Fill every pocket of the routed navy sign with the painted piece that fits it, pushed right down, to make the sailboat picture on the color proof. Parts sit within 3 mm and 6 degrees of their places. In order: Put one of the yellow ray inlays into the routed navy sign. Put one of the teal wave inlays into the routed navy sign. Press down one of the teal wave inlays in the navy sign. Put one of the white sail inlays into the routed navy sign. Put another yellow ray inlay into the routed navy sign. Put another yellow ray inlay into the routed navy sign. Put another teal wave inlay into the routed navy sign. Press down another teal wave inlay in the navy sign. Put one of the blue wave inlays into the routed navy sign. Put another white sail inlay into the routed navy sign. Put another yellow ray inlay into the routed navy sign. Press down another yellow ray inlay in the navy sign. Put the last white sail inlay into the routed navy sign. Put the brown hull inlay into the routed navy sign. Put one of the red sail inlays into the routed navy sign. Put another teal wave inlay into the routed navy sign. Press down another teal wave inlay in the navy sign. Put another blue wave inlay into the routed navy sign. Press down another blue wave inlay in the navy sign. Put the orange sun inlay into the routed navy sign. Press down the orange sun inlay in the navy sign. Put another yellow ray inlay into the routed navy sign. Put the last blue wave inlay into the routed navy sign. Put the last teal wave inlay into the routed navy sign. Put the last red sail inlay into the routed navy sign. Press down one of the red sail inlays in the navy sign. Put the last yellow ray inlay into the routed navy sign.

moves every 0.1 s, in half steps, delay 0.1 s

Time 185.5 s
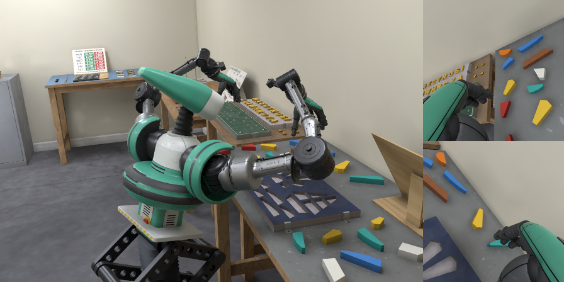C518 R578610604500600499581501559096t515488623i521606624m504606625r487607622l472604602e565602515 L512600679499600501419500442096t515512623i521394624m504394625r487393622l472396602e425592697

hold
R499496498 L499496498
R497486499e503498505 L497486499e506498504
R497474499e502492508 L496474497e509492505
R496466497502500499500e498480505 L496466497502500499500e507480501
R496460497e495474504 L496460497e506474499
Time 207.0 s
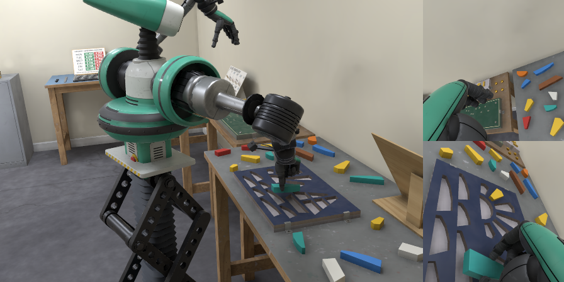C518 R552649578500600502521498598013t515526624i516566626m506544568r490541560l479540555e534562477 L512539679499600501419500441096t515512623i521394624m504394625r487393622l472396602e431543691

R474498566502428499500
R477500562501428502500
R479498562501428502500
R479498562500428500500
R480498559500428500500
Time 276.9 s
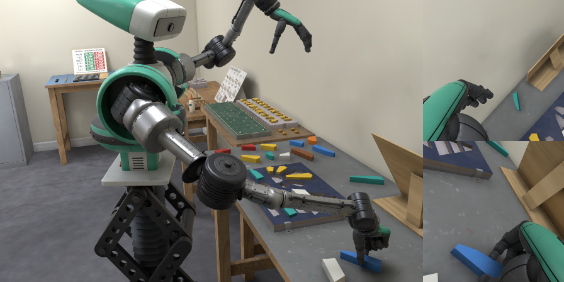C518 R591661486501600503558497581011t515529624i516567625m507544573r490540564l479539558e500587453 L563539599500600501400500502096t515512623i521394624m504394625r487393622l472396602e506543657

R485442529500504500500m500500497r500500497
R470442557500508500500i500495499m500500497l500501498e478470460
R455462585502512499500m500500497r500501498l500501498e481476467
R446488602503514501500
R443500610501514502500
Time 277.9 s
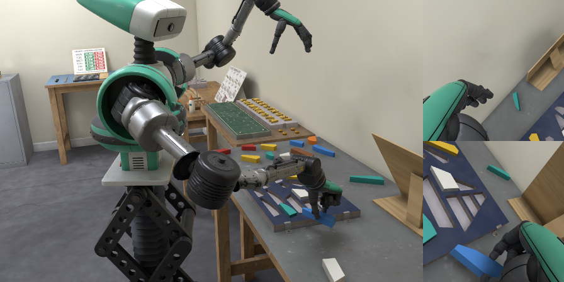C518 R569649530502600503574496568011t515529624i515567625m507544568r490541560l479540554e497587449 L563539599500600501400500502096t515512623i521394624m504394625r487393622l472396602e506543657

R445500610500516500500
R445500610500514500500e524538562
R443500610500514500500e524536571
R442500609500514500500e521540579
R442500609500516500500e517540590
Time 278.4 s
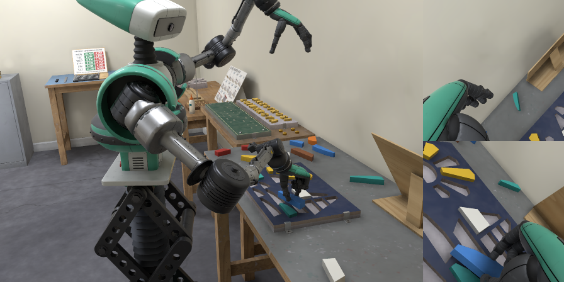C518 R554649560502600503582497557011t515529624i515567625m507544568r490541560l479540554e503597466 L563539599500600501400500502096t515512623i521394624m504394625r487393622l472396602e506543657

R442502609500516500500e512538597
R444498608500514500500e506532604
R442500609500514500500e502526608
R442500609499514498500e496520614
R442500609499514498500e487514615
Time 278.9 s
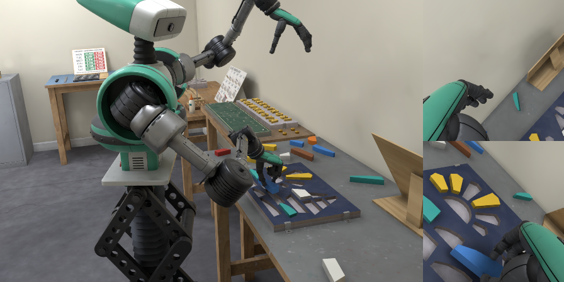C518 R539649590502600503590497544011t515529624i515567625m507544568r490541560l479540554e505605495 L563539599500600501400500502096t515512623i521394624m504394625r487393622l472396602e506543657

R446502600500514500500e480508610
R453504585500512500500e477502594
R469516555
R486524527502504499500
R495518507502502499500
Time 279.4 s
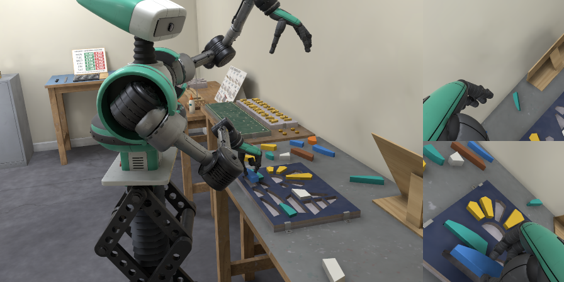C518 R528650611503600501593497535011t515529624i515567625m507544568r490541560l479540554e501606515 L563539599500600501400500502096t515512623i521394624m504394625r487393622l472396602e506543657

R500506500
hold
R500500500
hold
hold
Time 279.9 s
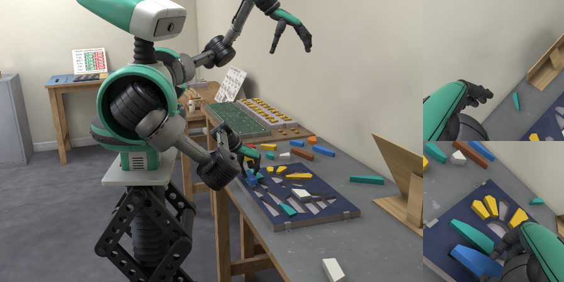C518 R527653612503600502594496535011t515529624i515567625m507544568r490541560l479540554e500607516 L563539599500600501400500502096t515512623i521394624m504394625r487393622l472396602e506543657

R499500498
hold
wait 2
R498500501
R500504500
R500506500
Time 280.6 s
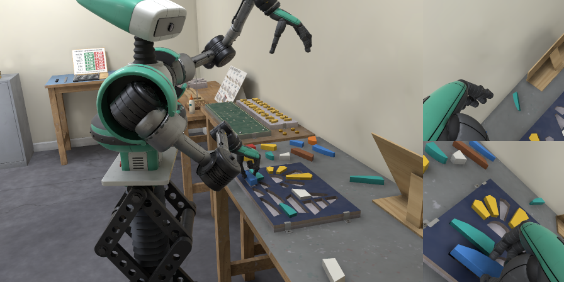C518 R527653612503600502594496535011t515529624i515567625m507544568r490541560l479540554e499607516 L563539599500600501400500502096t515512623i521394624m504394625r487393622l472396602e506543657

R500506500
R500506500
R500508500
R499510498
R499510498
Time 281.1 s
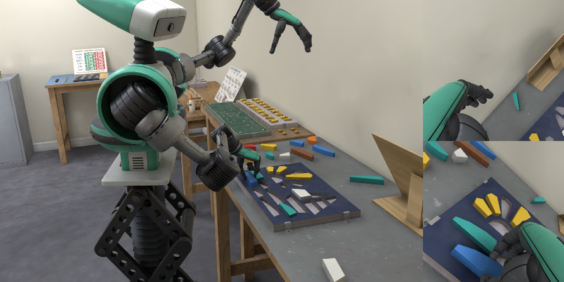C518 R527656612503600502594496535011t515529624i515567625m507544568r490541560l479540554e499608516 L563539599500600501400500502096t515512623i521394624m504394625r487393622l472396602e506543657

R500510500
R500510500
R498506501
hold
R500504500
hold
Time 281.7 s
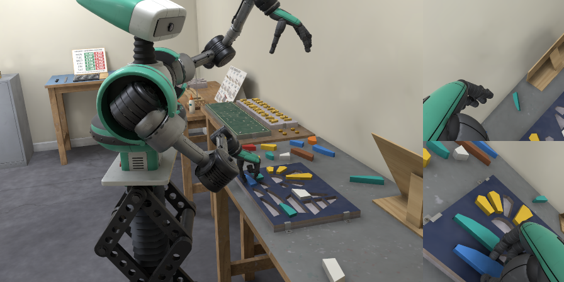C518 R527657612503600502594496535011t515529624i515567625m507544568r490541560l479540554e498608516 L563539598500600501400500502096t515512623i521394624m504394625r487393622l472396602e506543657

R500500500
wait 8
Rt501502500i500497500
Rt499500500i500499500
Rt500499500i500501500
Rt500498500i500502500
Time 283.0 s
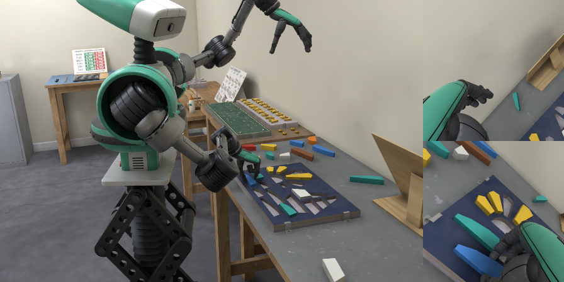C518 R527657612503600502594496535012t515529624i515568626m507544568r490541560l479540554e498608516 L563539599500600501400500502096t515512623i521394624m504394625r487393622l472396602e506543657

Rt500497500i500502500
Rt500496500i500502500
Rt500496500
Rt500496500i500500499
hold
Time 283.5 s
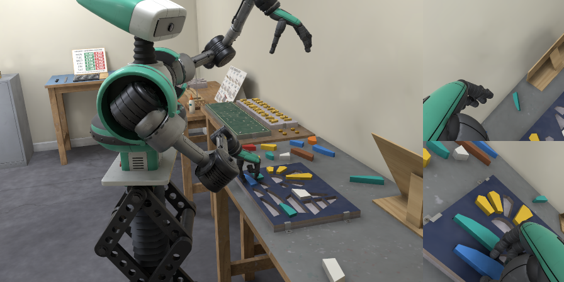C518 R527657612503600502594496535016t515525624i515570625m507544568r490541560l479540554e498608516 L563539599500600501400500502096t515512623i521394624m504394625r487393622l472396602e506543657

Rt500497500i500499500
R499488498
R501466497
R514458478t500493500i500506500m500500502r500500502l500500502
R534466443500502500500m500501503l500499503e531488445
R551478413t500495500m500500505r500500503l500499504e536486418
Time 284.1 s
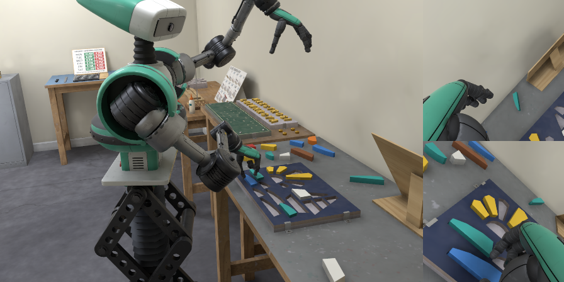C518 R528652610503600502594496535020t515522624i515571626m507544568r490541561l479540555e500608514 L563539599500600501400500502096t515512623i521394624m504394625r487393622l472396602e506543657

R559490398501502502500i500502500m500500504e525490405
R561496392499504503500m500499503r500500502e514490402
R563498391r500500502l501500501e506488403
R561498392500504500500e500484404
R555500390500504500500m500500501e494482405
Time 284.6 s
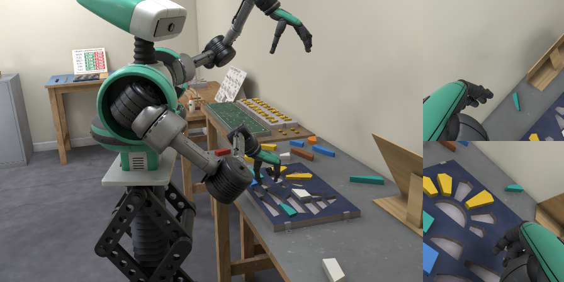C518 R545649580502600502595497532028t515517624i515576625m507543574r490541565l479539559e505603484 L563539599500600501400500502096t515512623i521394624m504394625r487393622l472396602e506543657

R552500388500504500500r500499501e486478409
R549500387500506500500e481476411
R544498385500506500500e477472416
R540498382498506501500e471472418
R535498380498508501500e467470423
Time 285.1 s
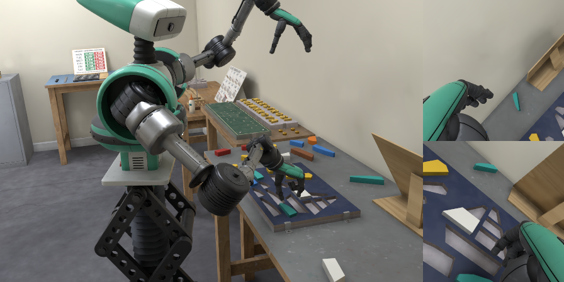C518 R558649549503600502596497527028t515517624i515576625m507543574r491540566l479539559e499597459 L563539599500600501400500502096t515512623i521394624m504394625r487393622l472396602e506543657

R530500380500508500500e463466425
R526500380500508500500
R521498379500510500500
R516498378500512500500
R515498377498512501500
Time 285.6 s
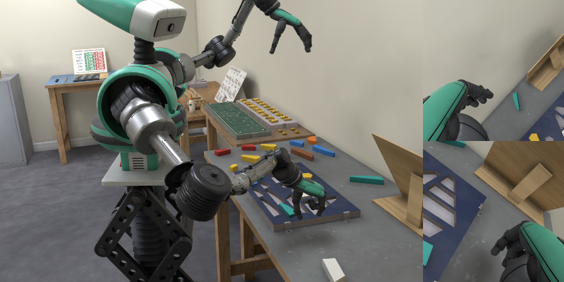C518 R565649516503600502598497519028t515517624i515576625m507543574r491540566l479539559e487587441 L563539599500600501400500502096t515512623i521394624m504394625r487393622l472396602e506543657

R513500378498510501500
R513500378500510500500e457454459
R512502383500510500500
R512508394500510500500
R509522422500508500500
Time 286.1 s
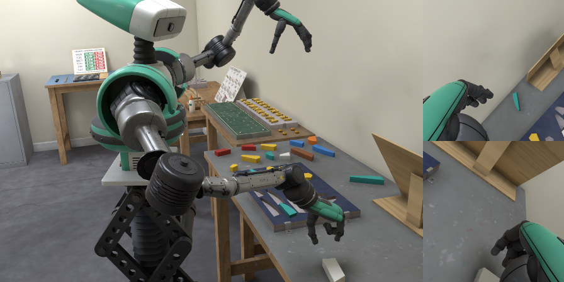C518 R568649484503600501600497509028t515517624i515576625m507543574r491540566l479539559e476577431 L563539599500600501400500502096t515512623i521394624m504394625r487393622l472396602e506543657

R505530460
R500528487
R499514498
hold
hold
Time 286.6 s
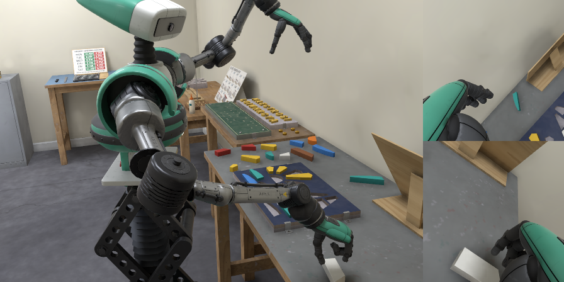C518 R569655476503600501600497507028t515517624i515576625m507543574r491540566l479539559e475578431 L563539599500600501400500502096t515512623i521394624m504394625r487393622l472396602e506543657

R501514502
R501526502t500503500i500498500
R501530502i500496500m500500499
R500526500498502501500t501505500i501494499m500500497r500500498l500501498
R500516500i500496500m499500500r499500500l500500501
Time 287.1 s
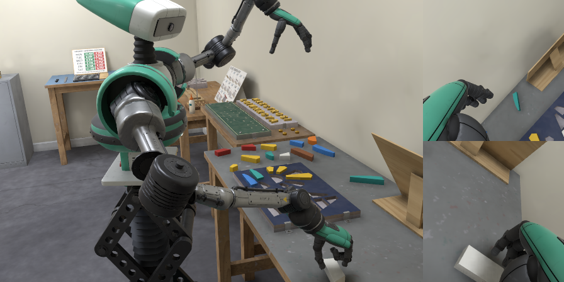C518 R569660476502600501600497507024t515519624i515573625m507543574r491540566l479539559e476581432 L563539599500600501400500502096t515512623i521394624m504394625r487393622l472396602e506543657

R500506500500500500500t500504500i500496500l500500501
Rt500503500m500500502r500500501
Rt500503500i500495500
Rt500501500i500498500
Rt500504499i500495499m500500498r500501498l500500498
Rm500500497r500500497
R498496501t500506499i500494499m500500497l500500497
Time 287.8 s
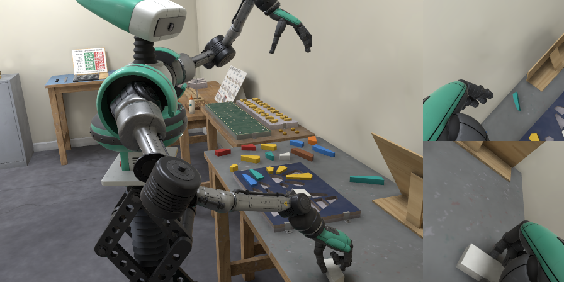C518 R569662476502600501600498506018t515523624i515569625m506543573r490540565l479539559e476581433 L563539599500600501400500502096t515512623i521394624m504394625r487393622l472396602e506543657

R500476500i501494499m500500497r500500497
R500454504m500500497r500500497l501501498
R502442528500498500500m500500497l501501498
R503442556500496500500m500500497r500501498l500501498
R505462587500494500500e533510517
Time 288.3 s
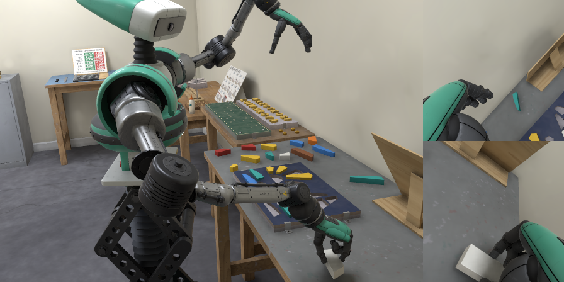C518 R569652480503600501600497507018t515523624i515569626m507543568r490540561l479540555e477579432 L563539598500600501400500502096t515512623i521394624m504394625r487393622l472396602e506543657

R506486608500494500500e547526533
R506498617500492500500
R504500618500492500500
R506502617500492500500
R506500617500492500500
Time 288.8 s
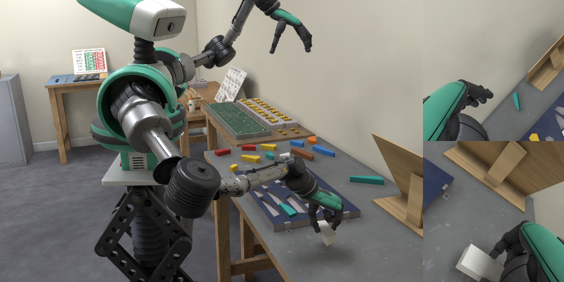C518 R571649509502600501599498514017t515523624i515569626m507543567r490541560l478540554e490588444 L563539599500600501400500502096t515512623i521394624m504394625r487393622l472396602e506543657

R506500617500492500500e554528569
R504500618500494500500e553522572
R504500618500494500500
R505500615500492500500
R505500605502492499500
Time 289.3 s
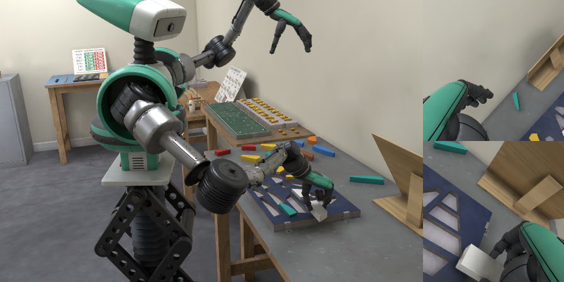C518 R573649541502600501598498520017t515523624i515569626m507543567r490541560l478540554e504595465 L563539599500600501400500502096t515512623i521394624m504394625r487393622l472396602e506543657

R504504589502494499500
R500516555
R499524525
R501520506e502502508
hold
